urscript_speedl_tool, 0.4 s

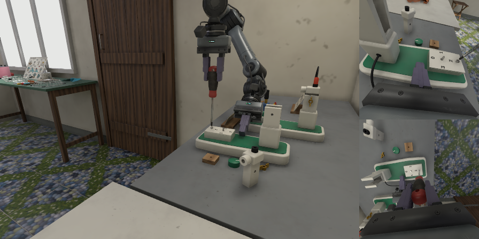R 106 89 685, 0 100 0, -91 0 41, 32. L 211 275 672, -39 56 -73, -88 1 47, 0. Base. Camera 1127, -1 32 95, 100 2 0

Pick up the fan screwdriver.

speedl(in_tool([-0.002, -0.002, -0.001, 0.00, 0.00, -2.02]), a=5) # right
rq_move(194) # right
speedl(in_tool([-0.001, 0.000, 0.001, 0.00, 0.00, 0.00]), a=5) # left
rq_move(255) # left
set_base([0.000, 0.000, 0.000])
